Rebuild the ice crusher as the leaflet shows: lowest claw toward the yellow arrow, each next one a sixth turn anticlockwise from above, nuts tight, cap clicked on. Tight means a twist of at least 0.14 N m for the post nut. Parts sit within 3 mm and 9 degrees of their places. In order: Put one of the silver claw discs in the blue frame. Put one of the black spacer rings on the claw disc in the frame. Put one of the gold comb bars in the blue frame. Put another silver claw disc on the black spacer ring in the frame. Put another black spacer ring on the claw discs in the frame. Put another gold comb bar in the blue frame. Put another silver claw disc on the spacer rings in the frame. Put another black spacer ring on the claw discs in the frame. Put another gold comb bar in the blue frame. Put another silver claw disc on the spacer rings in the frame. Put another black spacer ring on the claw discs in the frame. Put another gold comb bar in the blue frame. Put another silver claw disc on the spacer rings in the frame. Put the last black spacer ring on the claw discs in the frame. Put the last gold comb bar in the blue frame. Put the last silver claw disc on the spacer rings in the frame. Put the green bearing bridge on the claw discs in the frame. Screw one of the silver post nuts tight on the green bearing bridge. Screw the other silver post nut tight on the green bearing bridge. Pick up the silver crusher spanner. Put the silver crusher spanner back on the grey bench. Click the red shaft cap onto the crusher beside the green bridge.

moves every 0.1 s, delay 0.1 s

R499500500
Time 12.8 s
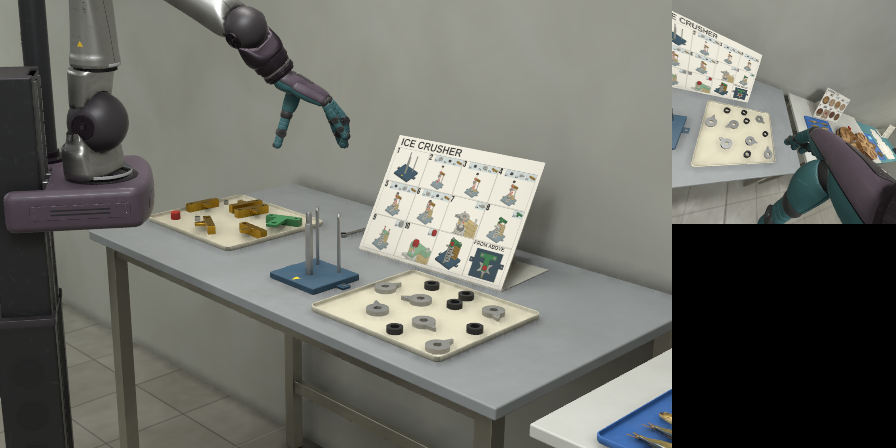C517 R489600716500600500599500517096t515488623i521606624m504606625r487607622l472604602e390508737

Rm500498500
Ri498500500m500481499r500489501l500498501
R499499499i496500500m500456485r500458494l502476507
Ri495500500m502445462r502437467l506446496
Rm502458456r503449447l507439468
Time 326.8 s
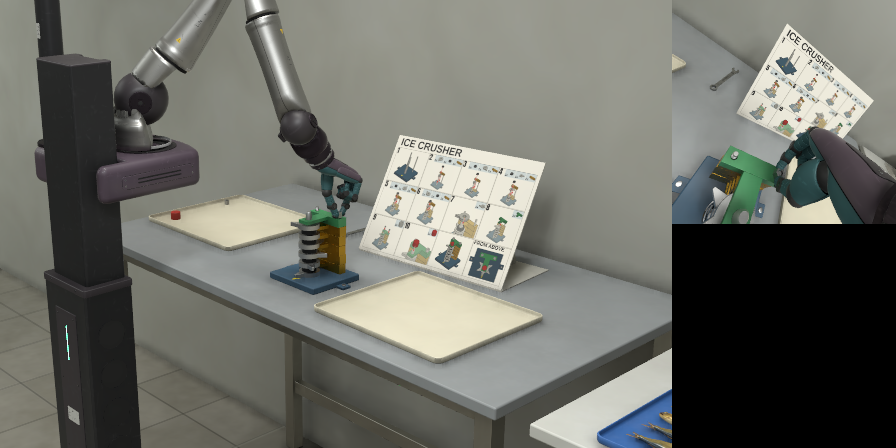C517 R504660803500600500591500540001t514535624i517557624m506545563r490543556l478541551e451528812

R498499501499551500500
R498499501499553500500
R498500501499557500500
R499500501499560500500t502520492
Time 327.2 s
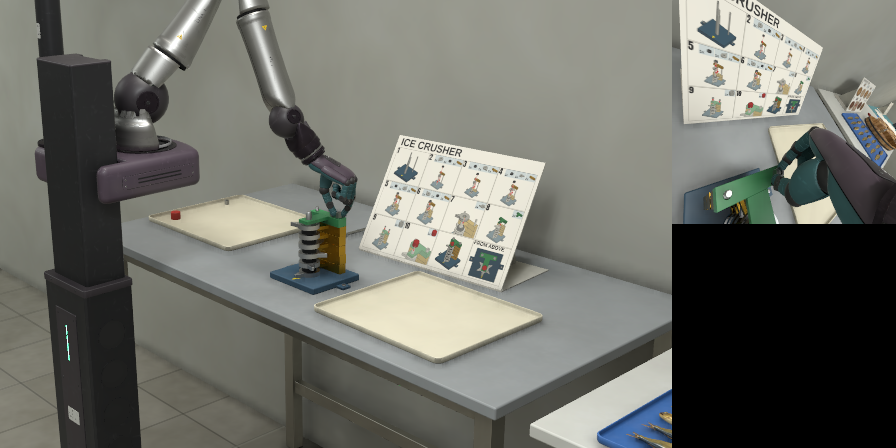C517 R503660802499600500597501478000t518536624i516558624m506545563r490543556l478541551e445530834

R499499501499562500500
R500499502499563499500e471558585
R500499502499563499500
R500499501499563499500
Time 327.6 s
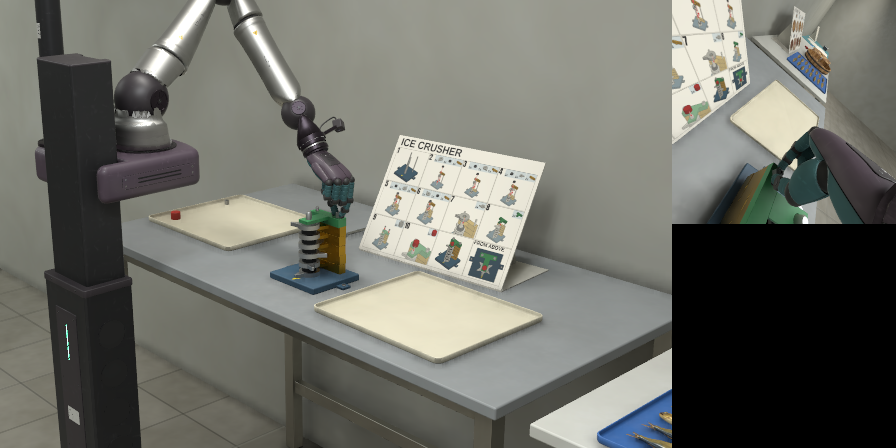C517 R503660803499600501555501416000t517536624i516558625m506545563r490543556l478541551e435547863

R500499501499564500500
R500499501499559501500
R500499500500540501500
R499499500
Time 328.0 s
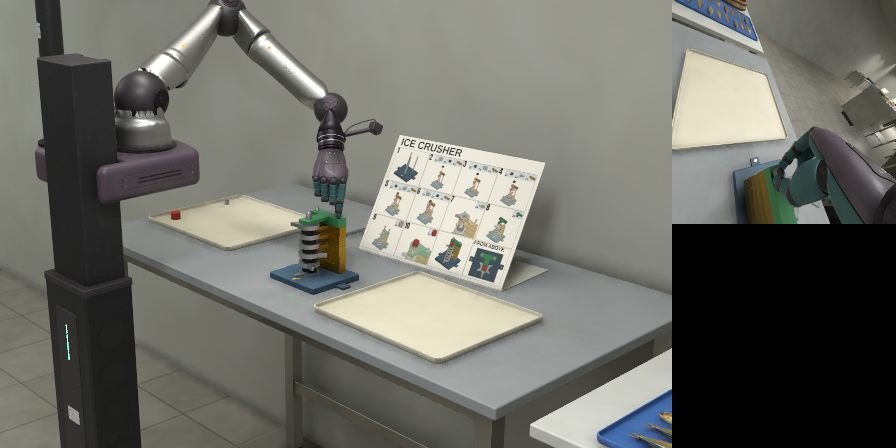C517 R503660803500600500483500401000t514536623i516559625m506545563r490543556l478541551e440563870

hold
hold
R498499500500502501500
R498499500500515500500
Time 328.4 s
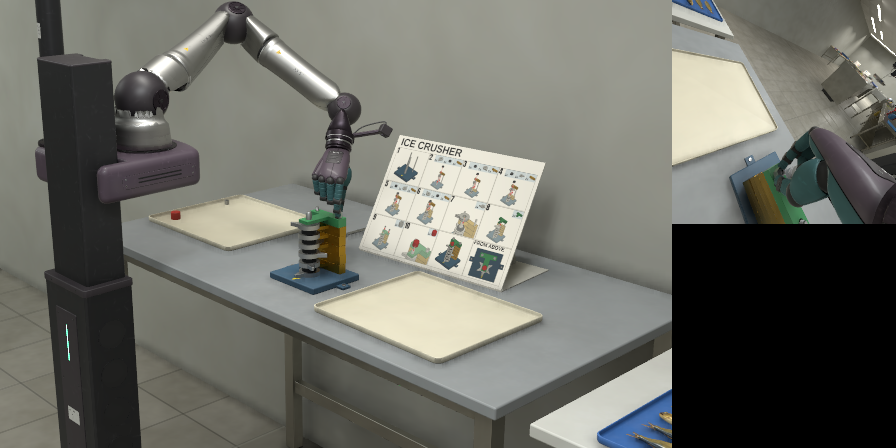C517 R503660803500600500474500403000t513536623i516559625m506545563r490543556l478541551e441564869

R499499500500528500500
R499499500500526500500
hold
Rt509519493
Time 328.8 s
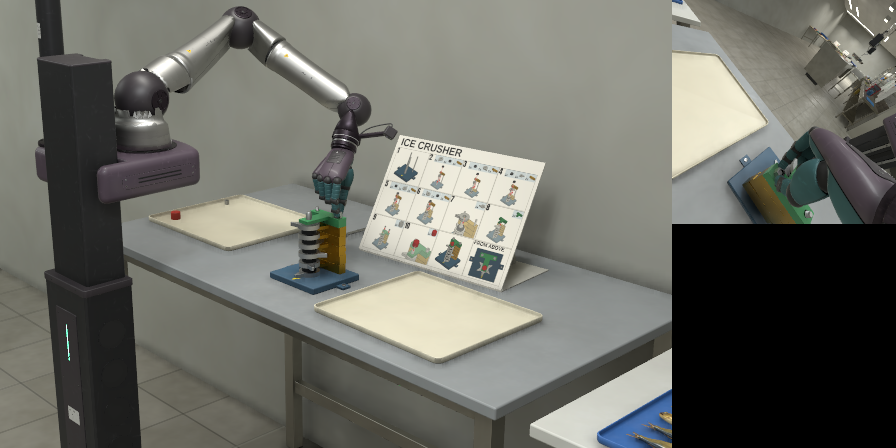C517 R503660803500600499450499413000t512537623i516559625m506545563r490543556l478541551e446567867

hold
hold
R499499500501517500500
R500499500501532500500
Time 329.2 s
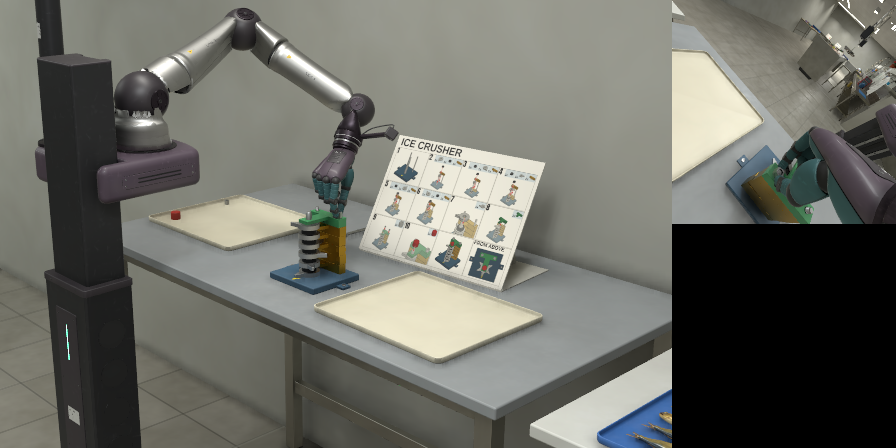C517 R502660804500600500448499415000t514537623i516558625m506545563r490543556l478541551e447567867

R502499497500530500500i504481492
hold
Ri503482493
hold
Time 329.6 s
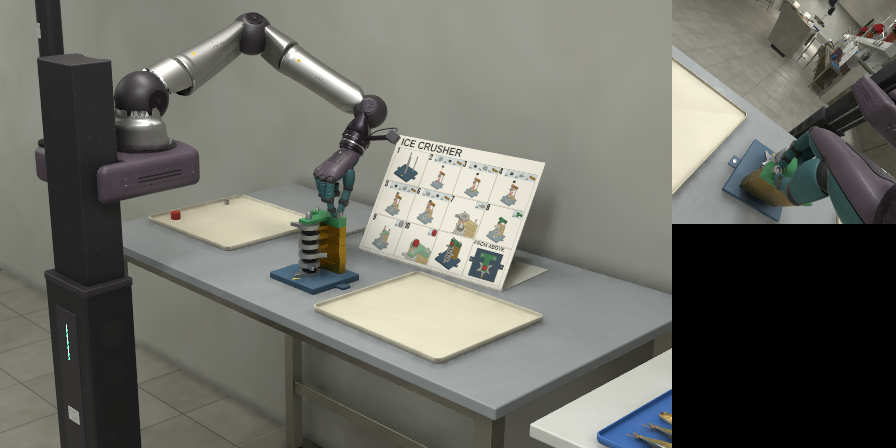C517 R502660804499600500425499434000t515538623i520558625m506545563r490543556l478541551e453569864

hold
R502498496t505513496i500486495
Rt502504499i500495499
R502497496t501499500i501501500
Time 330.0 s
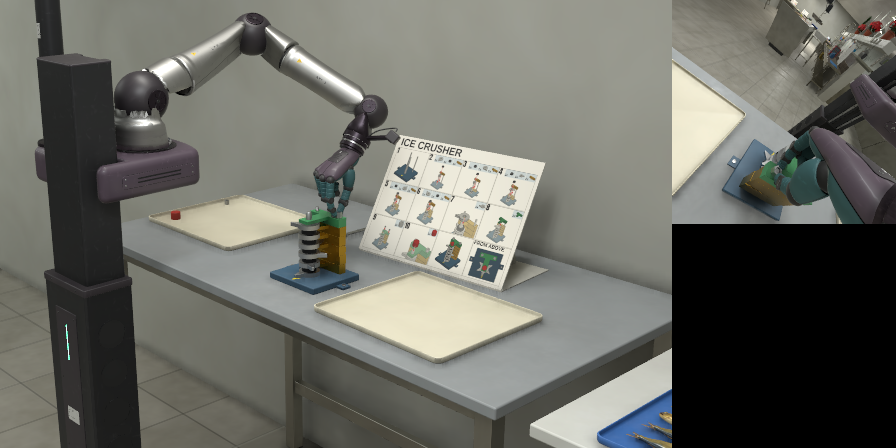C517 R502660804499600500425499434000t514538623i517558625m506545563r490543556l478541551e453569863

R502496497t501497500i501503500
R501488498t502496500i501505500
R498481502501496500500t502492500i499506500m500499505r500499502l500500503
R489481518501487499500i498506500m500498507r500498506l500499503
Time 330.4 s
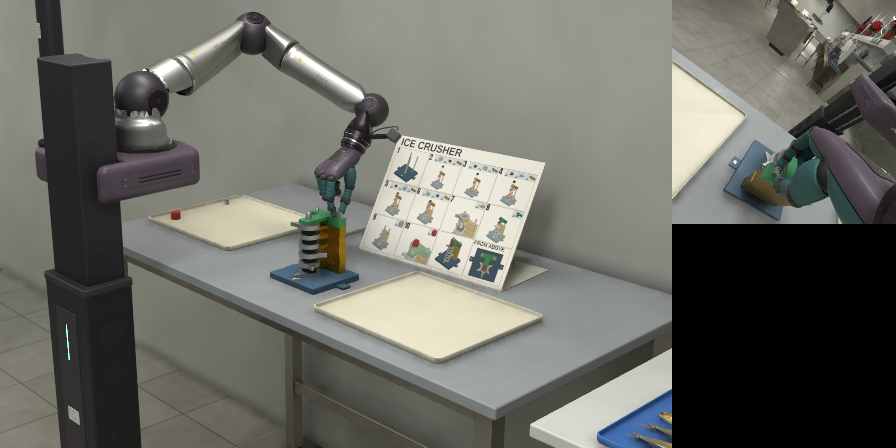C517 R503657804500600500425500434005t515534624i518563625m506545563r490543556l478541551e452567863

R479487536501477499500t500495501i497502500m500499509r500499504l501498506
R470497552502468499500i498500500m500500506r500499503
R466505559502464499500r500498503l500500503e430483530
R466510560503463498500m500500502r500498504l500500502e430486524
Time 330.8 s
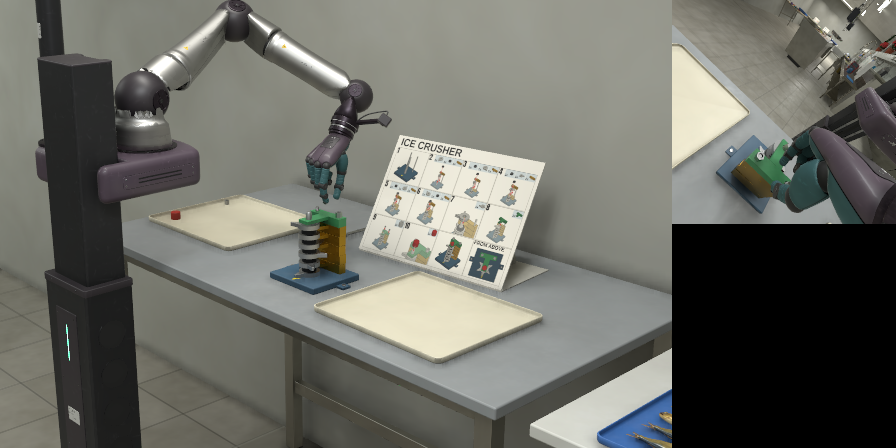C517 R496654817501600502447502415012t515527624i515567626m506543572r490541561l479539557e432559872

R467512558504462498500m500500502l500500502e432487517
R469511555504462499500r500500502
R471511552504462500500r500501501
R473510551504462500500r500501501
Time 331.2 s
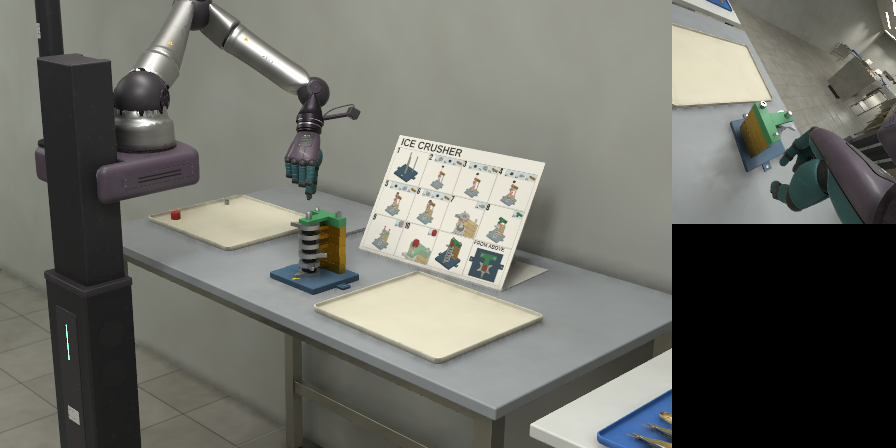C517 R484658838500600506491507401012t515527625i515566625m506543574r490539565l478539559e409555877

R474510550504462501500
R474509549504462501500
R474509547503462501500
R475509547503462501500
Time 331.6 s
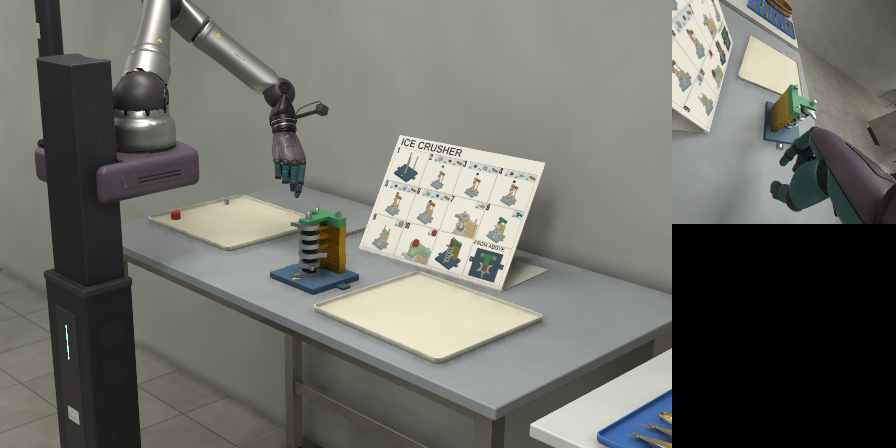C517 R475661857495599510537511408012t515527625i515566625m506543574r490540566l478540559e395550875

R475509547502462501500
R475509547502462501500
R475509547501462501500
R475509547500462500500
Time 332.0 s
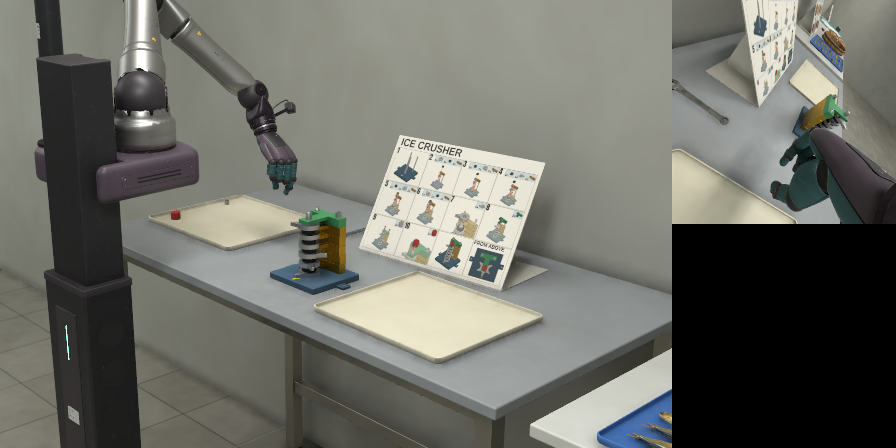C517 R465665876489599508579514440012t515527625i515566625m506543574r490540566l478540559e386547873

R475508548500462499500
R475508548500462499500
R474509548500462498500
R474509548500462498500
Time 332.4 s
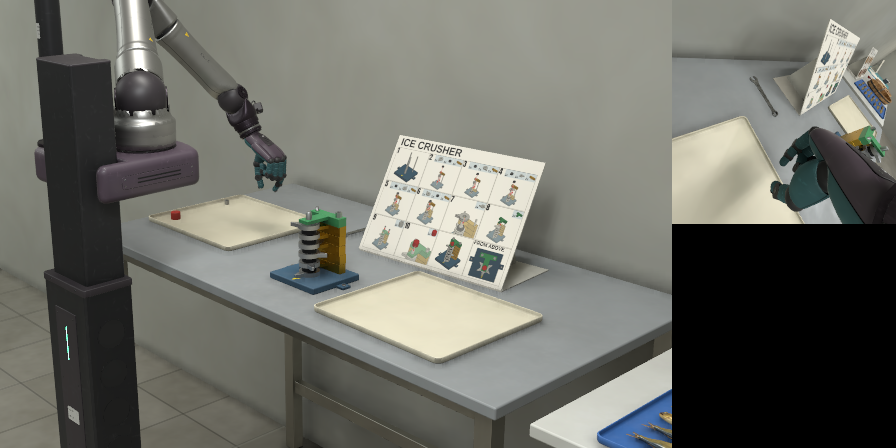C517 R457668891488599502596513477012t515527625i515566625m506543574r490540566l478540559e381547872

R473509548501462497500
R472509549501462497500
R472510550502462496500
R471510552502462496500
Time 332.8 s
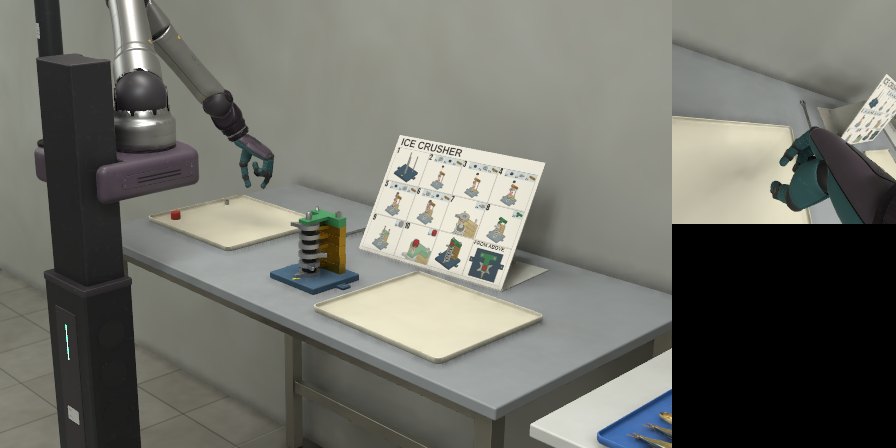C517 R447672909491600497597509523012t515527625i515566625m506543574r490540566l478540559e379549872

R470510553503462496500
R469510555503462497500
R468511558503463497500
R467511560503464498500
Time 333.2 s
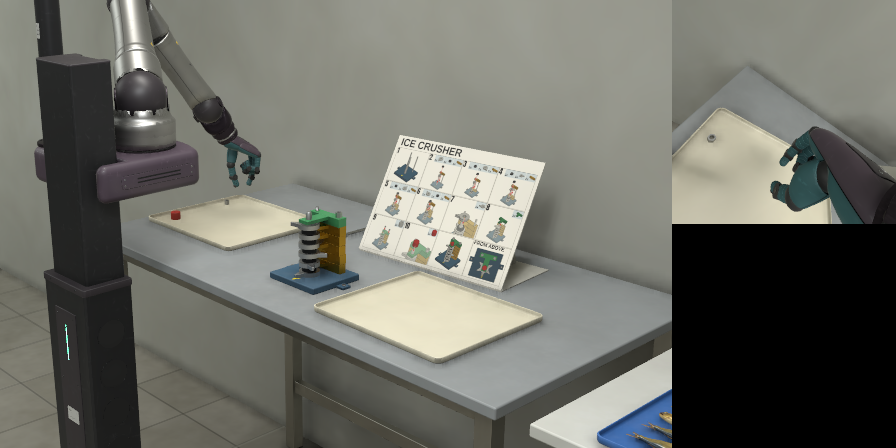C517 R437676929498600497576504565012t515527625i515566625m506543574r490540566l478540559e382552875

R467513559503466499500
R474517547503471500500
R483520533502477500500
R492516516502486500500
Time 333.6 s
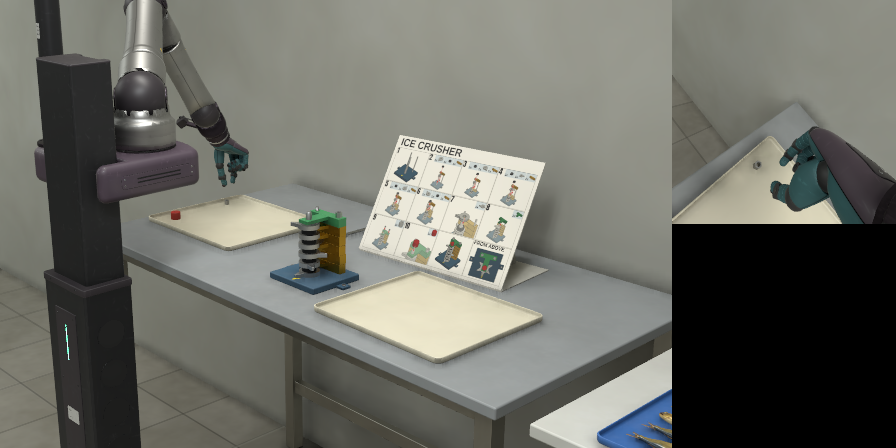C517 R426681949500600499544501590012t515527625i515566625m506543574r490540566l478540559e394558879

R497508506
hold
hold
hold
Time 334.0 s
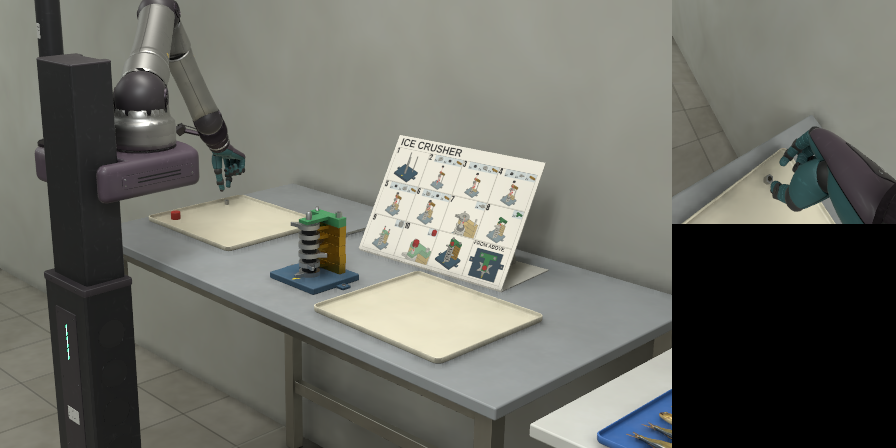C517 R425685952500600500536500593012t515527625i515566625m506543574r490540566l478540559e396560880

hold
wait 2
R501499497
hold
hold
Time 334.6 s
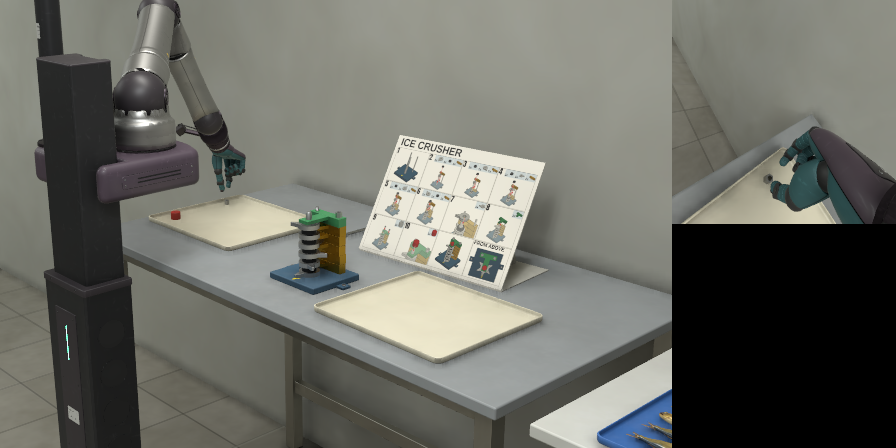C517 R425685951500600500536500593012t515527625i515566625m506543574r490540566l478540559e396559880

hold
hold
R501508498500502500500
R502517499500504500500
R502524499500504500500
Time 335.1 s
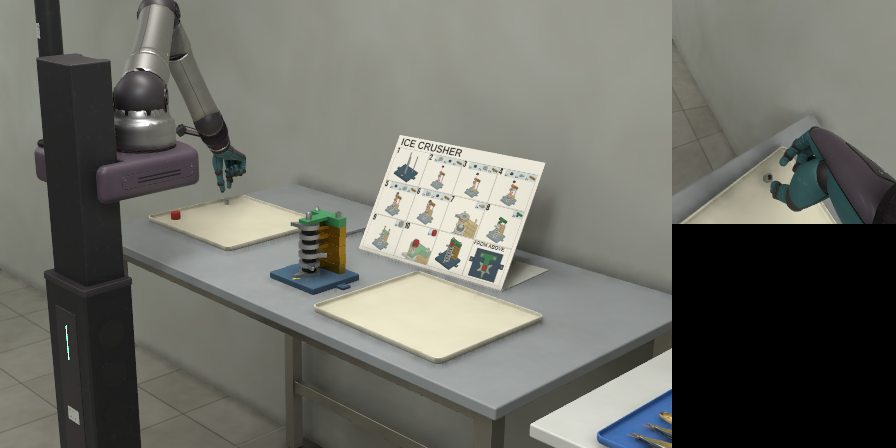C517 R426689951500600500539500592012t515527625i515566625m506543574r490540566l478540559e395562881

R501522500500503500500
R501517498
R500512498
hold
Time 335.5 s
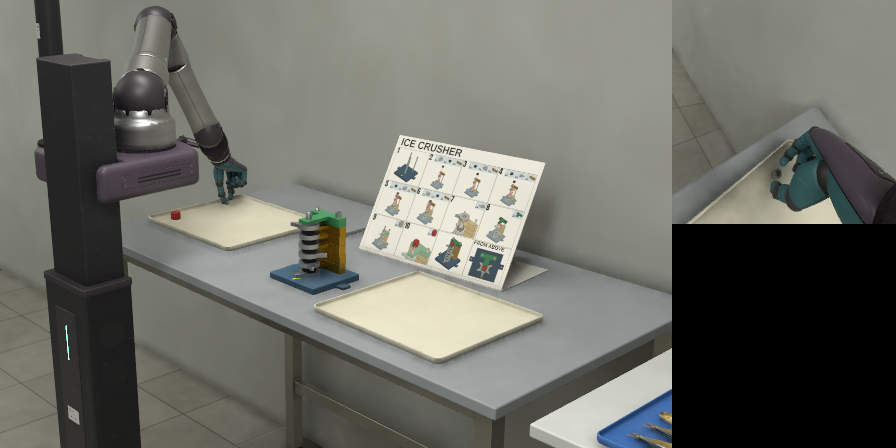C517 R426694951500600500541500591012t515527625i515566625m506543574r490540566l478540559e393568884

R500502499
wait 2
Rt500506500i500495500
hold
Ri500495500
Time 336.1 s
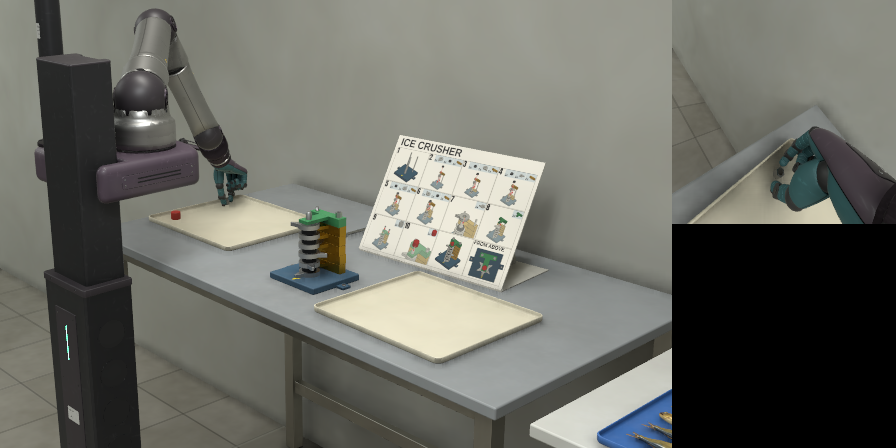C517 R426695951500600500541500591008t515530625i515564626m506543574r490540566l478540559e393569884

Rt500505500i500494500
Rt500501500i500498500
Rt500507498i501493498m500500499r500500499
Rt501513495i502487495m500500497r500500497l501500498
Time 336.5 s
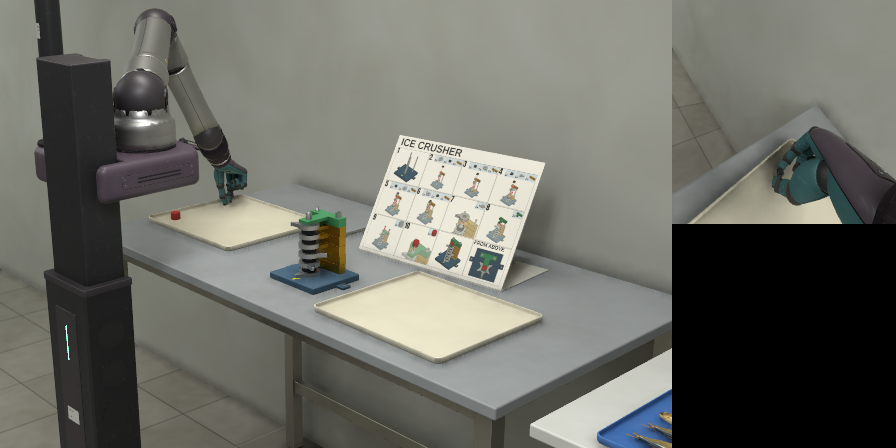C517 R426695951500600500541500591003t515534625i515560626m506543574r490540566l478540559e393569884

Rt502518493i503483493
Ri503484494m500500497r500500497l501500497
Rm500500497r500500497
Rt502516495m500500497l500500498
